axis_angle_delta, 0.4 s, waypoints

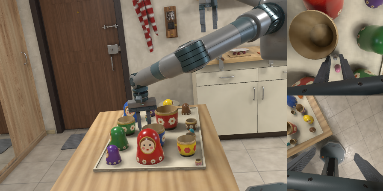R 442 12 1311, 0 0 -100, 0 -100 0, 128. L 481 603 899, 0 0 -100, 73 69 0, 29. Base. Camera -365 1520 1461, 64 -71 -29, -76 -64 -11

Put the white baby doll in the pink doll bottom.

right position: 0.0 0.0 0.0; rotation: 0.57 -0.78 -0.26 0.1
left position: 0.0 0.0 0.2; gripper: 0.0
base: 0.0 0.0 0.0
